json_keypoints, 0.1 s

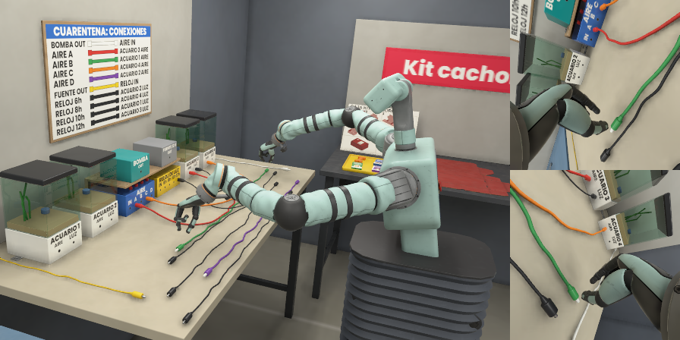R 682 -498 883, 2 -37 -93, 100 7 0, 9, tips 13 24 105, 13 55 105, 6 36 63. L 679 340 883, 2 37 -93, -100 5 0, 9, tips 12 -24 105, 13 -55 105, 6 -36 62. Base. Camera 83 1523 1501, 29 -91 -30, -94 -33 7
{"right": {"points": [678.9, -453.0, 994.3, 667.4, -498.5, 882.9, 696.1, -496.6, 882.9], "thumb": [12.5, 24.1, 104.6], "index": [12.8, 54.7, 105.1], "middle": [5.7, 36.1, 62.5]}, "left": {"points": [676.5, 295.8, 994.7, 664.9, 341.1, 883.3, 693.5, 339.7, 883.4], "thumb": [12.1, -24.2, 104.7], "index": [12.6, -54.6, 105.3], "middle": [5.5, -36.2, 62.0]}, "base": [0.0, 0.0, 0.000]}

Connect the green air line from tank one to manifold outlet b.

{"right": {"points": [679.4, -452.1, 992.9, 668.1, -498.5, 881.9, 696.6, -496.7, 881.9], "thumb": [12.4, 23.5, 104.5], "index": [12.8, 54.5, 105.1], "middle": [5.6, 36.2, 62.7]}, "left": {"points": [677.1, 294.4, 993.3, 665.1, 340.9, 882.4, 693.9, 339.4, 882.4], "thumb": [12.0, -23.4, 105.0], "index": [12.3, -55.1, 105.3], "middle": [5.7, -36.6, 61.8]}, "base": [-0.2, 0.1, 0.000]}
